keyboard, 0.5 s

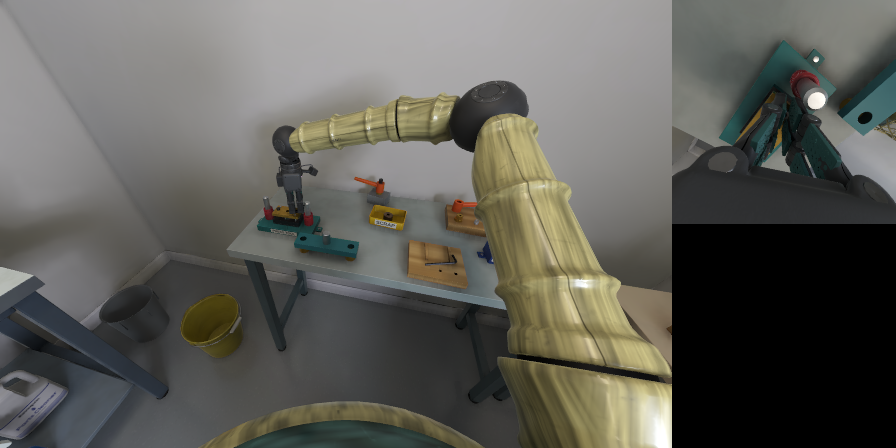R -140 445 660, 0 100 0, 13 0 -99, 7. Camera 1384, 0 62 79, 100 0 0

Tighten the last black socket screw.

> z7
